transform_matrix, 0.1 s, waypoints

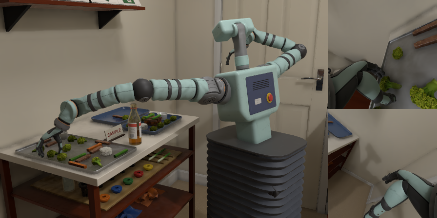R 355 -339 277, 0 0 -100, 100 0 0, 81, tips 13 -10 103, 18 89 104, 3 90 105. L 396 824 23, 0 0 -100, -42 -91 0, 53, tips 13 -7 105, 20 -72 105, 6 -73 105. Base. Camera -819 1306 508, 72 -65 -25, -67 -74 -2
right matrix: 0.000 1.000 -0.002 0.355 1.000 0.000 -0.001 -0.339 -0.001 -0.002 -1.000 0.277; gripper: 0.081; thumb: 0.013 -0.010 0.103; index: 0.018 0.089 0.104; middle: 0.003 0.090 0.105
left matrix: 0.908 -0.418 -0.005 0.396 -0.418 -0.908 -0.002 0.824 -0.003 0.004 -1.000 0.023; gripper: 0.053; thumb: 0.013 -0.007 0.105; index: 0.020 -0.072 0.105; middle: 0.006 -0.073 0.105
base: 0.000 0.000 0.000

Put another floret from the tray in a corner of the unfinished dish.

right matrix: 0.000 1.000 -0.001 0.355 1.000 0.000 0.000 -0.340 0.000 -0.001 -1.000 0.277
left matrix: 0.912 -0.409 0.004 0.396 -0.409 -0.912 -0.003 0.824 0.004 0.001 -1.000 0.023; gripper: 0.052; thumb: 0.013 -0.008 0.105; index: 0.020 -0.071 0.105; middle: 0.006 -0.071 0.105
base: 0.000 -0.001 0.000
